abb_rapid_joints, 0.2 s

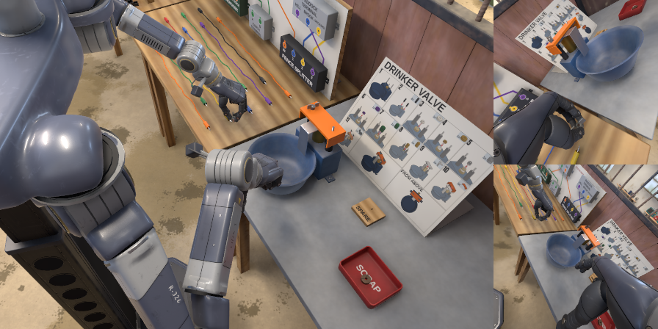R joints 59 50 -95 128 42 -75 20, 361 -69 233, 0 0 -100, 72 70 0, 96, tips 16 -12 123, 24 105 124, 6 106 126, -10 40 66, -21 40 59. L joints 90 72 -128 100 53 -22 13, 400 326 82, 0 0 -100, -95 32 0, 4, tips 16 -36 124, 24 -56 126, 6 -52 125, -10 -40 59, -21 -39 53. Torso joints 720. Base. Camera 215 -581 978, 15 61 -78, 97 -25 -1
T_ROB_R: MoveAbsJ [58.7,50.2,-95.3,127.6,41.9,-74.6,19.8], vmax, fine, tool0;
T_ROB_R: g_MoveTo 96.0;
T_ROB_R: Set_thumb [15.6,-11.7,123.0];
T_ROB_R: Set_index [24.1,105.4,124.4];
T_ROB_R: Set_middle [6.2,106.0,125.6];
T_ROB_R: Set_ring [-9.6,40.0,66.1];
T_ROB_R: Set_little [-21.5,39.6,59.1];
T_ROB_L: MoveAbsJ [89.5,72.2,-128.0,99.6,52.7,-21.6,13.0], vmax, fine, tool0;
T_ROB_L: g_MoveTo 3.6;
T_ROB_L: Set_thumb [15.6,-35.8,124.0];
T_ROB_L: Set_index [23.8,-56.2,125.7];
T_ROB_L: Set_middle [5.5,-52.5,125.0];
T_ROB_L: Set_ring [-9.5,-39.9,58.8];
T_ROB_L: Set_little [-21.0,-39.2,53.1];
Set_torso [720.0];
Set_base [0.0,0.0,0.0];

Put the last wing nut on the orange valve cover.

T_ROB_R: Set_thumb [15.5,-12.0,123.6];
T_ROB_R: Set_index [24.0,105.1,124.4];
T_ROB_R: Set_middle [6.2,105.9,125.5];
T_ROB_R: Set_ring [-9.7,40.0,65.4];
T_ROB_R: Set_little [-21.3,39.5,58.5];
T_ROB_L: MoveAbsJ [89.6,79.8,-124.3,106.3,58.6,-24.7,14.1], vmax, fine, tool0;
T_ROB_L: g_MoveTo 0.0;
T_ROB_L: Set_thumb [16.6,-50.8,118.0];
T_ROB_L: Set_index [21.5,-46.1,121.7];
T_ROB_L: Set_middle [5.1,-46.0,122.1];
T_ROB_L: Set_ring [-9.6,-40.5,57.7];
T_ROB_L: Set_little [-20.9,-40.2,52.3];
Set_base [0.0,-0.1,0.0];
